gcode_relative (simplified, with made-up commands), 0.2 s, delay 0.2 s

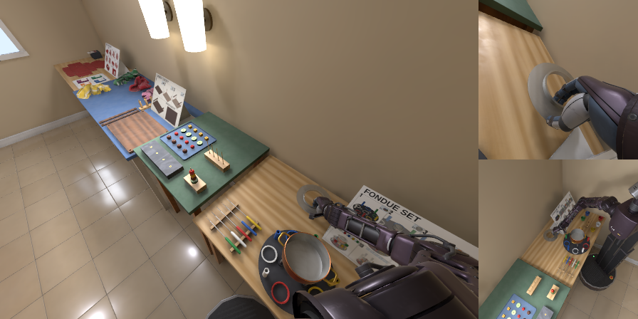R 380 -467 88, 7 -4 -100, 88 -47 8, 25, tips 12 19 104, 20 56 105, 6 57 105, -9 36 47, -18 35 43. Base. Head -17 47. Camera 127 -27 822, 65 -20 -73, -29 -96 0

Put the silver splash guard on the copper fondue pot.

G91 G1 X3.1 Y31.0 Z29.3 A0.5 B0.5 C7.1 S9.5
